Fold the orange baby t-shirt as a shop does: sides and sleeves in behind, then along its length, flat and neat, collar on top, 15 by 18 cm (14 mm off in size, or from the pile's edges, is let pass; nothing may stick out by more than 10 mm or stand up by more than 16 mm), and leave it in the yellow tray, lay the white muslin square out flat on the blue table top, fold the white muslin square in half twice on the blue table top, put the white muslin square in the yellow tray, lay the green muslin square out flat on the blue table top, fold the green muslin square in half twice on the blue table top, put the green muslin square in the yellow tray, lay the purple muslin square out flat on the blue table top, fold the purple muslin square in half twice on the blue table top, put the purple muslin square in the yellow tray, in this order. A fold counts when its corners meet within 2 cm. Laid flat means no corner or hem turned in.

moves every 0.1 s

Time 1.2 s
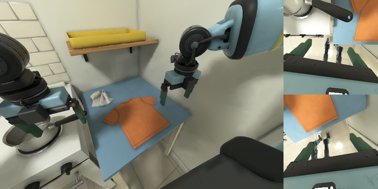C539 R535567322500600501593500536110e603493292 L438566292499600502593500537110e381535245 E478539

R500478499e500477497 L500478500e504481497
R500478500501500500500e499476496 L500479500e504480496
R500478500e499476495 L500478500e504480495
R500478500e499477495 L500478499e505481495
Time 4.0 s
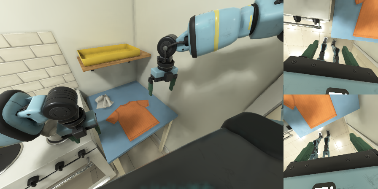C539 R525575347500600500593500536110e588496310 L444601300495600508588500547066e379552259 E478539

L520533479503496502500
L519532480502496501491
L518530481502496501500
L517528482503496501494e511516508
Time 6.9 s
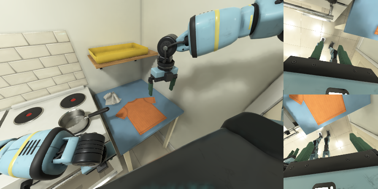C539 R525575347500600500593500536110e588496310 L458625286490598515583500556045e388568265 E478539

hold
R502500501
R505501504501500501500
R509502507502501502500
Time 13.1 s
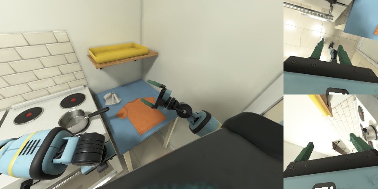C539 R503576353413480546470594483110e608608282 L458625286490598515583500556045e388568265 E478539

R493462510466491539500e485502517
R495466513464490539500
R497470516463488538500
R498477519462488538500
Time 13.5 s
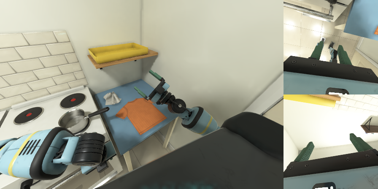C539 R501561358424459551435543437110e602608290 L458625286490598515583500556045e388568265 E478539

R497482521461488537500e482500518
R495488523461487536500e485496520
R493494523460487535500e484495520
R490500522460488534500e483495519
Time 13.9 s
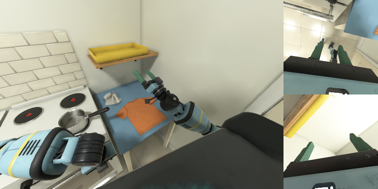C539 R499554367438454563447465423110e595608298 L458625285490598514583500556045e388568265 E478539

R486506520459488532500e484493519
R483512518459489530500e484492519
R480516515459490528500e485491519
R478520511459491526500e485490518
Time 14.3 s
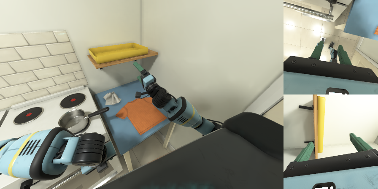C539 R493557376444470577489410457110e587605306 L458625286490598515583500556045e388568265 E478539

R476522505460492523500e486488518
R475525500460494520500e486488517
R475527496461495518500e486488517
R475526491462497515500e486487516
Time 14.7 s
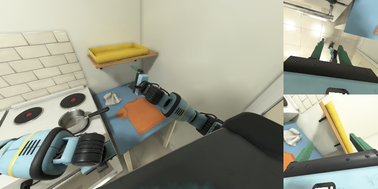C539 R481569377440502580527406523110e581600313 L458625285490598515583500556045e388568265 E478539

R476526487463498512500e486486515
R478524483465499510500e487485514
R481526481467501507500e488486513
R484524479469502505500e489486512
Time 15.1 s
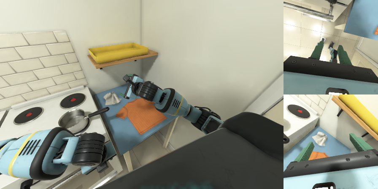C539 R473579372437529572538431562110e575595319 L458625286490598515583500556045e388568265 E478539

R487521477471502503500e489486511
R490520476472502501500e490487510
R492518476475503499500e490488510
R495515477478504498500e491488509
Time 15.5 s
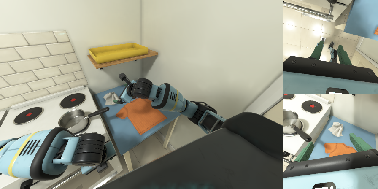C539 R467589360438557554543467584110e571589323 L458625285490598514583500556045e388568265 E478539

R497513477480504497500e492488507
R499511479482503497500e493489506
R500509481484503496500e493490506
R501509483486503496500e494492505
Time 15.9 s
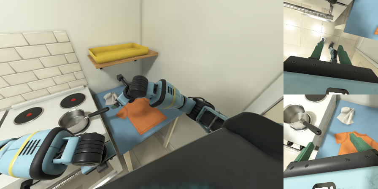C539 R467594351444573540547489587110e568585326 L458625285490598514583500556045e388568265 E478539

R501505486489503496500e495492504
R502505488491503497500e496494503
R502504490493502497500e497495503
R501503493495501498500e497497502
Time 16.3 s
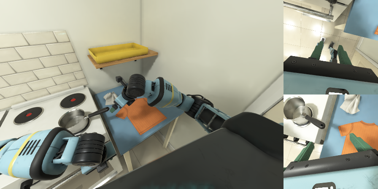C539 R467596346449580531551499586110e566582327 L458625285490598514583500556045e388568265 E478539

R500501496497501499500e498498501
hold
hold
R499500499500500499493
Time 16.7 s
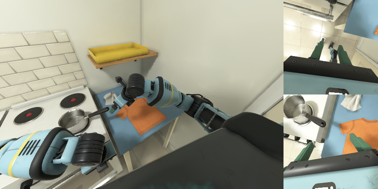C539 R468597345451582529552500586110e566582327 L458625285490598515583500556045e388568265 E478539

R491498497500499498500
R481497494499498497488
R472496490498497496500
R465495487497497495487
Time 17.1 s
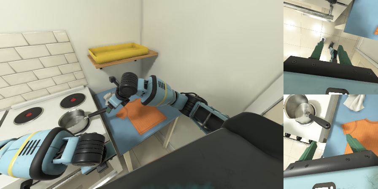C539 R460596342453584527549500587091e557580328 L458625285490598515583500556045e388568265 E478539

R460494485497497494500
R457494484497496493485
R455493484497496493500
R456493484497496494488
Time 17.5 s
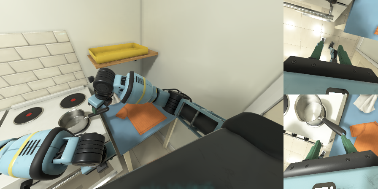C539 R445593337460589521545499589063e535573327 L458625285490598514583500556045e388568265 E478539

R459494485497496494500
R463494487497496494493
R470495489498497496500
R477496491498498497500
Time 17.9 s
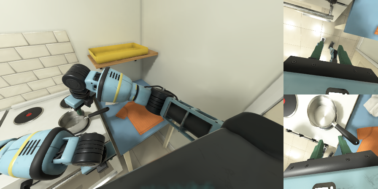C539 R426590330468593514540500592045e517566321 L458625285490598515583500556045e388568265 E478539

R487498495
hold
hold
hold
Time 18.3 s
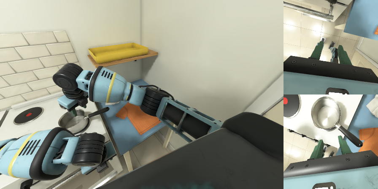C539 R423590329469594513539500592045e513564319 L458625285490598515583500556045e388568265 E478539

hold
B500499500
B504495500
B509487500
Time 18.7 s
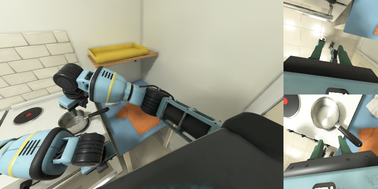C539 R423590329469594513539500592045e513564319 L458625286490598515583500556045e388568265 E478539

B515479500
B519474500
B520472501
B518475501
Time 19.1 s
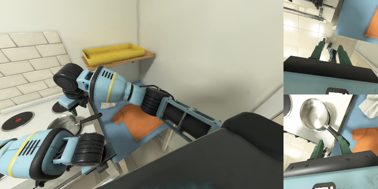C539 R423590329469594513539500592045e513564318 L458625285490598514583500556045e388568264 E478539

B513481500
B507490500
hold
B500500500
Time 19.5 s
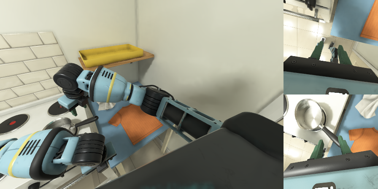C539 R423590329468594513539500592045e512564318 L458625285489598514583501556045e388568264 E478539

hold
B502498500
B503496500
B503495500
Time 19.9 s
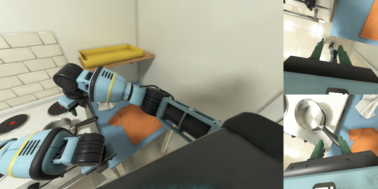C539 R423590329469594513539500592045e513564318 L458625285490598515583500556045e388568264 E478539

B503495500
B504495500
B504495500
B505494500
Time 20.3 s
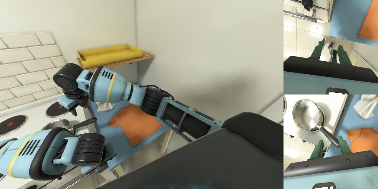C539 R423590329469594513539500592045e513564318 L458625285490598515583500556045e388568264 E478539

B505493500
B505492500
B505492500
B506492500
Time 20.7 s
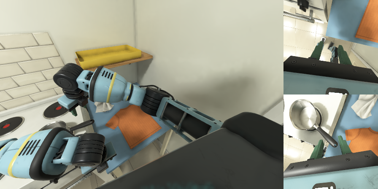C539 R423590329469594513539500592045e513564319 L458625285490598515583500556045e388568265 E478539

B506492500
B506491500
B506491501
B507491501
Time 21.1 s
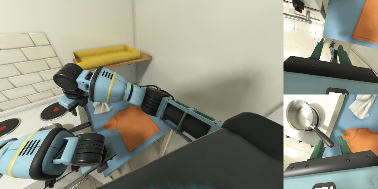C539 R423590329469594513539500592045e513564319 L458625285490598515583500556045e388568265 E478539

B507491500
B506491500
B506492500
B506492500
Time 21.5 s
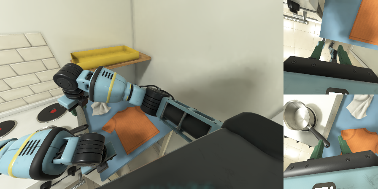C539 R423590329469594513539500592045e512564318 L458625285490598515583500556045e388568264 E478539

B506492500
B506492500
B506492500
B505492500
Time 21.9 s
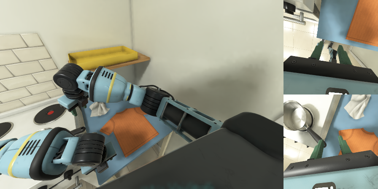C539 R423590329469594513539500592045e513564318 L458625285490598515583500556045e388568264 E478539

B504493500
B504494500
B504495500
B504495500
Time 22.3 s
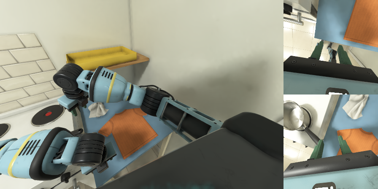C539 R423590329469594513539500592045e513564318 L458625285490598515583500556045e388568264 E478539

B503496500
B502497500
B502497500
hold
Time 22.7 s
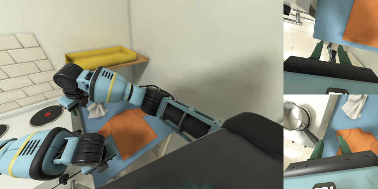C539 R423590329469594513539500592045e513564319 L458625285490598515583500556045e388568265 E478539

B501499500
hold
hold
hold
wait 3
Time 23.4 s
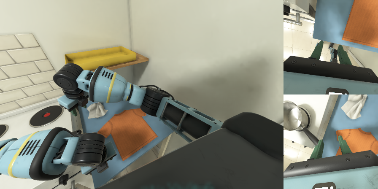C539 R423590329469594513539500592045e513564319 L458625285490598515583500556045e388568265 E478539

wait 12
E508508
E531529
E557554
E573569
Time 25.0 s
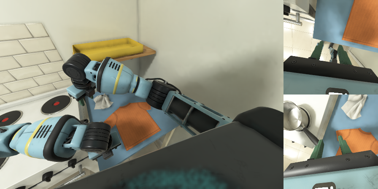C543 R430589334469594515545500589045e519563318 L462624289491598515586500551045e391567272 E482543

E565562
E542540
hold
hold
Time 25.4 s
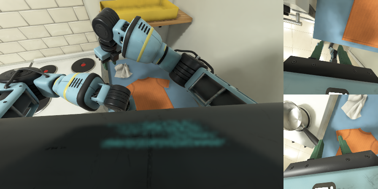C557 R459584352474594522566500575045e541558314 L478619300495598517596500527045e405562302 E497557

hold
hold
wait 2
E500494
E500475
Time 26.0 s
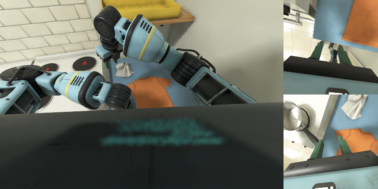C557 R459584353475594523567500575045e541558314 L479619300495598517596500527045e406562303 E497557

E500450
E500433
E500438
hold
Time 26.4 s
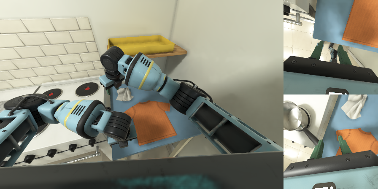C542 R460589349475594523567500575045e541563310 L479624297495598517596500526045e406567300 E497542

hold
hold
hold
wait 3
B500499500
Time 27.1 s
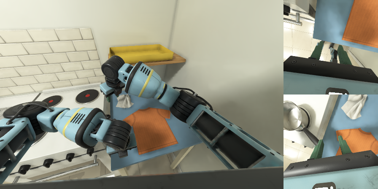C540 R460590349475594523567500575045e541564310 L479625296495598517596500526045e406568299 E497540

B501493500
B503484500
B504477500
B505472499
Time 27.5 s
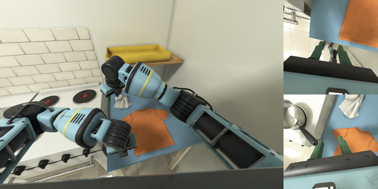C540 R460590349475594523567500574045e540564309 L479625296495598517596500526045e404568299 E497540

B505471499
B504475499
B503482500
B501490500
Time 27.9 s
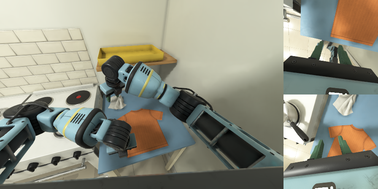C540 R459590349474594523567500575045e540564310 L478625296495598517596501526045e404568299 E497540

B504498500
B512504500
B518505500
B515503500
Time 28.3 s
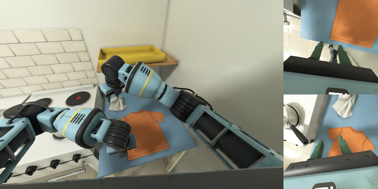C540 R460590349475594523567500575045e542564309 L479625296495598517596500526045e407568298 E497540

hold
hold
hold
hold
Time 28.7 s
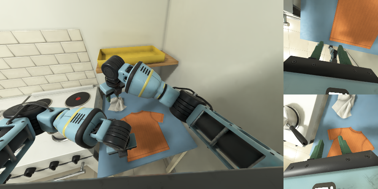C540 R460589349474594523567500575045e541564311 L479624297495598517596500526045e405568300 E497540

hold
hold
hold
hold
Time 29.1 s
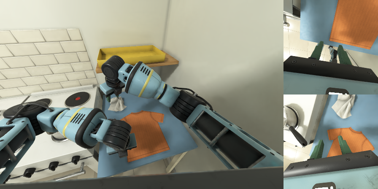C540 R460590349475594523567500575045e541564310 L479625296495598517596500526045e406568299 E497540

hold
R500502501
R500508501 L500504500
R500514500 L501507500
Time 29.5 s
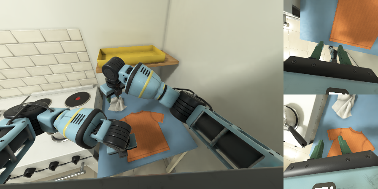C540 R460592349475594523567500574045e541564310 L479626296495598517596500526045e406568299 E497540

R500520500 L501510499499500500500
R499524501500501500500 L501511499
R499529501 L501513500499500499500
R499532500 L501515500499500499500
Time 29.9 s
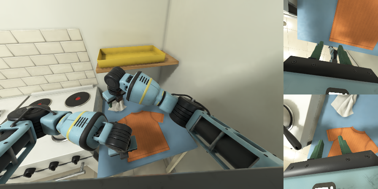C540 R459601349475594523567500574045e542570308 L479630296495599516596500526045e406571299 E497540

R499536500 L501517499498500500500
R498538500500501500500 L501518499498500500497
R498539500 L501518499
R498540499 L501519500499500499500
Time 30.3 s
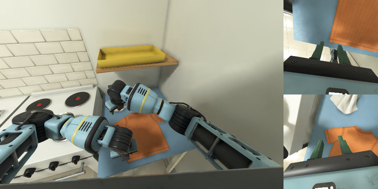C540 R459617349475594523568500573045e542578306 L480637296495599514596501527042e406575297 E497540

R497541499501500500500 L502520499
R496540498 L501519499499500499500e501507498
R495539498 L502518499498500499500
R493538498e491510491 L502518500
